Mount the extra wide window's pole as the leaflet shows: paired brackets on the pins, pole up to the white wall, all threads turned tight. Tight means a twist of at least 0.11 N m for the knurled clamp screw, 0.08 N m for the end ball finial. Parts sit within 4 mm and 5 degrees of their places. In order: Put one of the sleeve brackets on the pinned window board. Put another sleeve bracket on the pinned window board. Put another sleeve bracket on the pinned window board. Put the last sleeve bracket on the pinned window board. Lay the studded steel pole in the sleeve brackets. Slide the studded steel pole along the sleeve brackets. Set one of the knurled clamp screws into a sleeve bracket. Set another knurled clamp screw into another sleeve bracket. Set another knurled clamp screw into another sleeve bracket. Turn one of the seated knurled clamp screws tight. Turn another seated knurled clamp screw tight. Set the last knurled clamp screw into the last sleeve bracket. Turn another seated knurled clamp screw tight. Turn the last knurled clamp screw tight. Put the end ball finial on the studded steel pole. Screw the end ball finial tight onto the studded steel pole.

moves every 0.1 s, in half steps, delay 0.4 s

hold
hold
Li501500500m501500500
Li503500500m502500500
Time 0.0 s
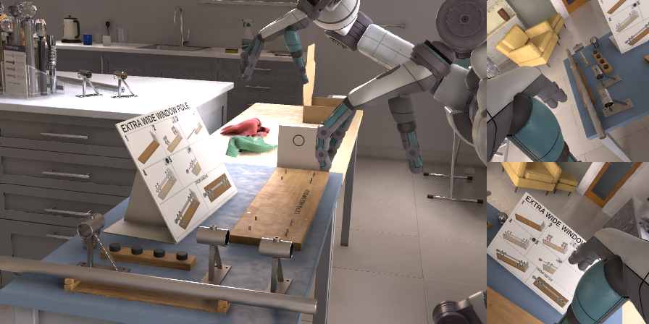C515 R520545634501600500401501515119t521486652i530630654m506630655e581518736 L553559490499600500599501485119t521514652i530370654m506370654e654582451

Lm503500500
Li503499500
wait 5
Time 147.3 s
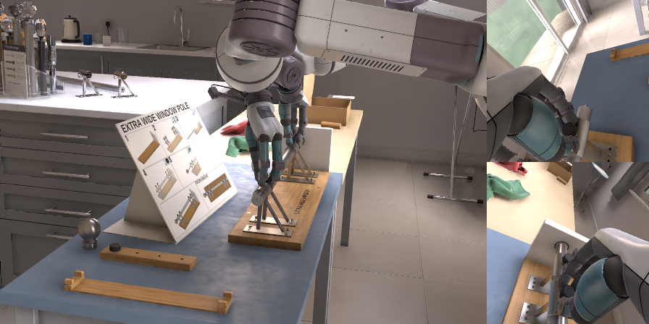C515 R539597694504600505542493591019t523538653i534578654m509578655e618505713 L513595588503600495454506589019t521462653i534423655m508424654e509506515

R504498499498390502500i500501500 L497498494502388500500e513508387
R506500501498394502500e641538532 L499500494502388500500e520502382
R502496502498400502500 L499498496502388500500
R503502504496410503500e609548515 L501500496502390500500e536494373
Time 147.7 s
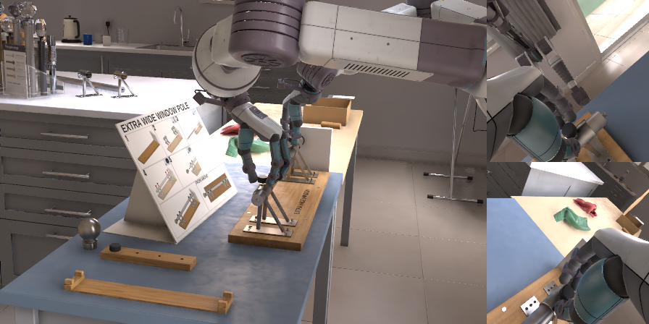C515 R540597694500600507471494595026t522534653i534580654m509581655e635501720 L513595588506600498406506534026t521466653i533419655m508419654e509509504

R501500504496420503500e585544510 L501500494504390499500e542484380
R501500504496428503500 L499500496504394501500
R500498502496438503500e537518501 L501500496504404501500m501500500e543464416
R498500502496446503500e523518504 L504500497504416501500
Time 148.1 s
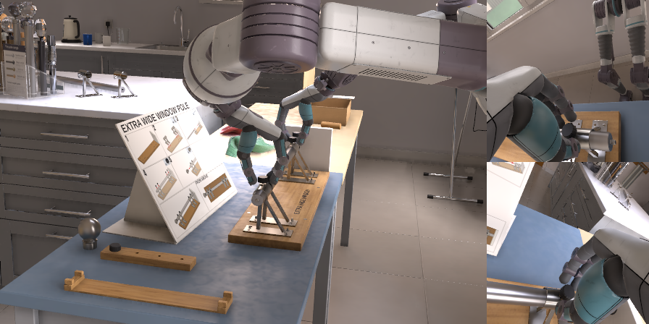C515 R540597694496600504415495552027t522534653i534581654m509581655e661506726 L513595587505600502410506457027t521466653i534419655m508418654e513510481

R498502502498454500500 L504498499502430502500e529458460
R499500504498458500500 L502498502502442502500
R498500502498460500500 L502502500502452502500e516450497
R498498502498462500500 L502498500502460502500e513454502
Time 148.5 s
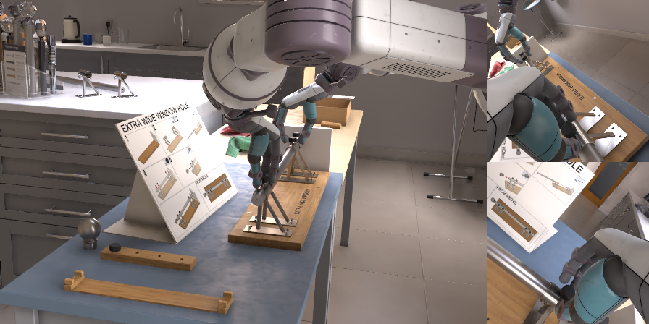C515 R540597694494600501400494506027t522534653i534581654m509581655e673512728 L513595587502600506460506409027t521466653i534419655m509418654e521504461

R500500500498462500500 L504498499500470500500e507478496
R500502500500458500500 L504500499500474500500e504502491
R498498502500452500500 L502500500500474500500e502524481
R498502502500444498500 L502504500500470500500e500550471
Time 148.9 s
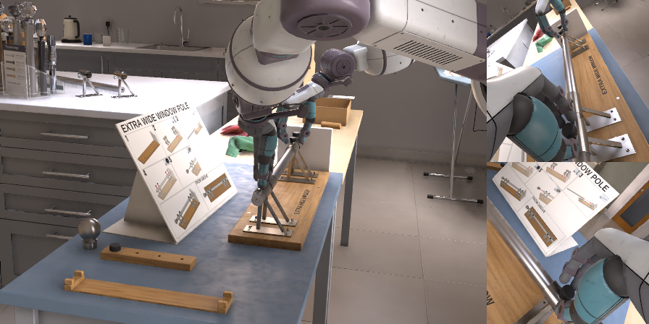C515 R540596694494600498403494476027t522534653i534581654m509581655e674513728 L513595587500600507499507400027t521466653i534419655m509418654e526494457

R496498501498436500500 L500500500500460502500e500566469
R498502500498426500500 L500502500500450502500
R498500500500414500500e415516494 L500500500500440500500
R496500503500404498500 L500498502500430500500
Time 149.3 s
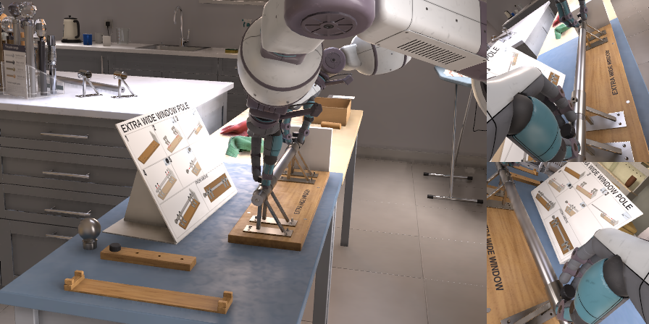C515 R540597695495600496415494447027t522534653i534581654m509581655e671516728 L514595587499600507519507402027t521466653i534419655m509418654e527494455

R494500501500396498500e380510481 L500498502500420502500
R496504501502392498500 L500502502500412502500
R496500499502390498500e367498465 L501502504498404502500e449508604
R496502499503390495500e372488458 L503500506498400500500e448498630
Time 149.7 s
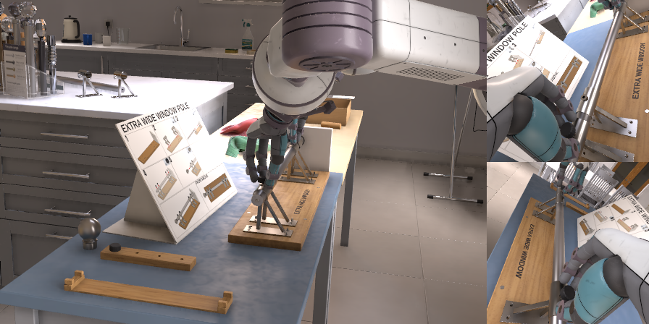C515 R540596695496600493456492411027t522534653i534581654m509581655e660520727 L514595587497600506553507416027t521466653i534419655m509418654e526505452

R496500501504392497500e383480456 L503500506498396500500
R498500500504392497500 L503502504496394501500e459492653
R498498498506392497500e419480459 L503502504494392501500e466494651
R500500498506394497500t500502500i500499500m500497500 L502502502494394499500t500498500i500503500m500502500e483472644
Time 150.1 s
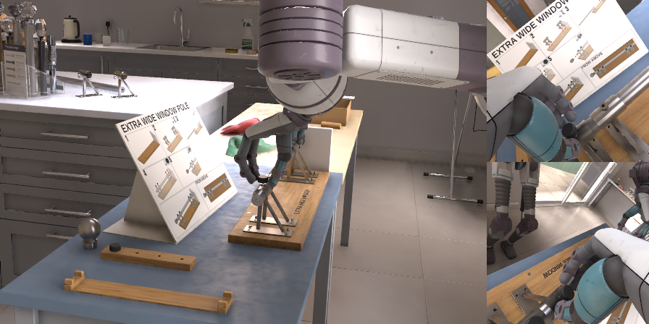C515 R539596695501600491530491405027t522534653i534581654m509581655e636522723 L514595587494600504593507464027t521466653i534419655m509418654e519510464

R498496498506408499500t500505500i500496500m500495500 L502498502494406499500t500495500i500505500m500505500e496440625
R500500498504428499500m500495500e469460479 L502498500494428499500i500505500e503428599
R504506501504460497500t499504500i500496500m500495500 L504502499496460499500t500496500i500505500m500505500
Rt500499500i500496500m500495500 Lt500496500i500505500m500505500
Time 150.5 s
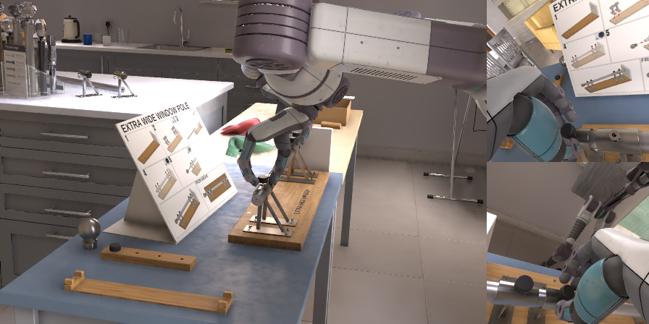C515 R539597695506600494587492452027t522534653i534581654m509581655e617519714 L514595588494600500592506538027t521466653i534419655m509419654e511510491

R502502500t500501500i500501500m500499500 Lt500499500i500501500m500501500
Rt500506499i499499500m500499499 Lt500495498i499502498m499503498
Rt501511497i499498499m500498498 Lt501490497i499504498m499505497
Rt501513496i499495498m499495497 Lt501487496i499506498m499507497
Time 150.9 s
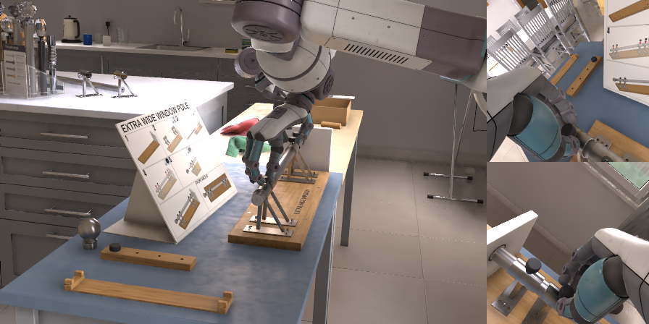C515 R539596695507600497599492492018t521538653i534577654m509576655e610512710 L514595588495600497568506573018t522462653i534424655m510423655e511500509

hold
Rt501509498i500496499m500495499
R500498500500508502500 L502500500500508500500
R500498502500534500500 L502500500500534500500i499506498e505484485
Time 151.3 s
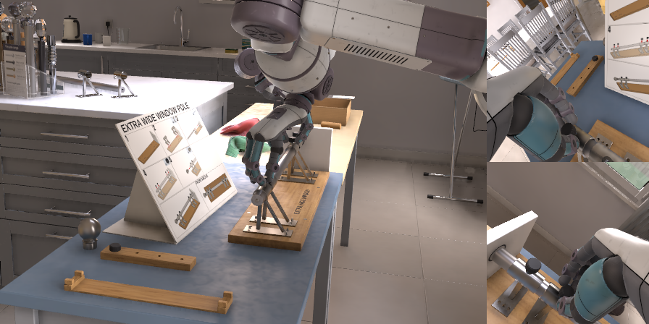C515 R539596695508600498599492492016t522540653i533577654m509575654e610512710 L514595588495600496569506573016t522460653i534425654m509424654e511500510

R502500502500562500500m499495498e516510511 L502500500500562500500
R503500504500588500500t501510497i499495499m499494497 L502500498500588500500
R503500504500604500500t501512496m499493497e557516532 L501500496500604500500e516476395
R503500504500612500500t501513496i499494498e575512538 L501500496502610500500
R502500502500612500500 L501500496502610500500e531494357
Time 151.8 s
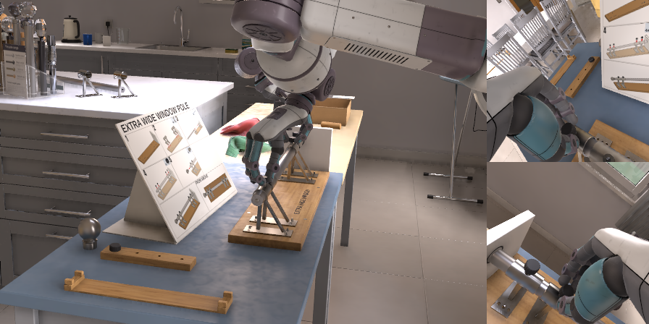C515 R539596695507600498598492482015t521540653i534576654m510575655e610513710 L514595588495600496575506566014t522460652i534425654m509424654e511498508

R502500502498612502500 L501500496502608500500e538502352
R502500502498612502500 L501500496502602500500
R504500501498610502500e628500538 L499500496504594499500e542536372
R504500501498606502500 L498500498504586499500t499489497
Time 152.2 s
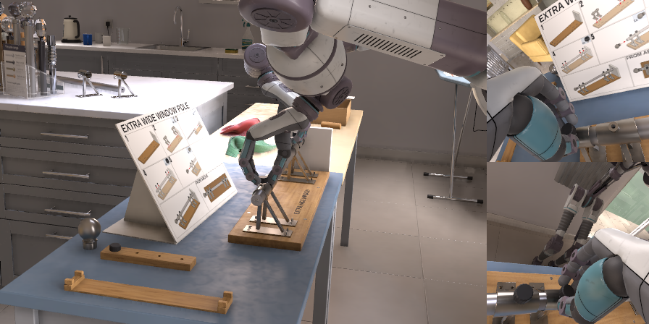C515 R539596695505600495565493424014t521540653i534576654m509575654e620515716 L514595587493600499600507504014t522460653i534426654m509425654e514493490

R504500499498602502500e620488521 L497502496504578497500e530526425
R504500499499596504500 L500500498502570498500
R504500499499586504500e591480507 L498500498502562498500e514488479
R502500500499578504500 L498500500502554498500e506480501
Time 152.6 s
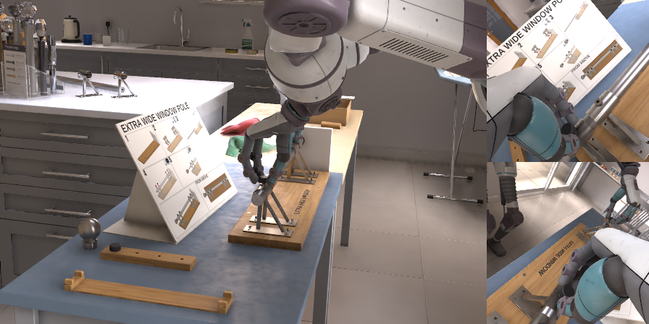C515 R539596695501600494493494400014t521541653i534575654m509575654e642516724 L514595587494600503577507437014t522460652i534426654m509425654e522495464

R502500500498566502500e553486500 L498500500502544498500e502484508
R502500498500558502500e545502501 L498500500502536500500e499496506
R502500498500550502500e537516501 L498500500502530500500e498520492
R500500498500544502500e527518503 L498500502500528500500e495542487
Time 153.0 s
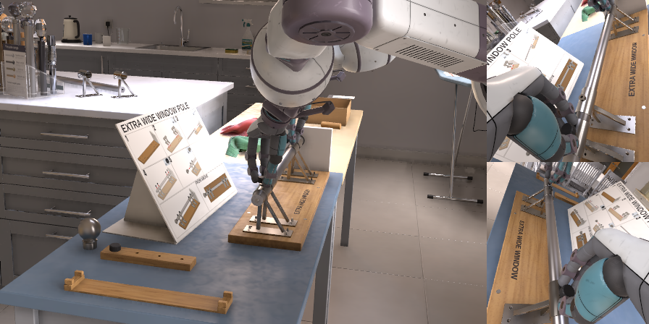C515 R540597695497600495432495427014t521541653i534575654m509575654e663513727 L514595587496600506536507407014t522460652i534426654m509424654e527496455

R500500498500540502500t503513497 L498500502500532500500e493564485
R500500498500538502500 L498500500500538500500
R500500498500538500500 L498500498500548498500
R500502498500538500500 L498500500500558498500
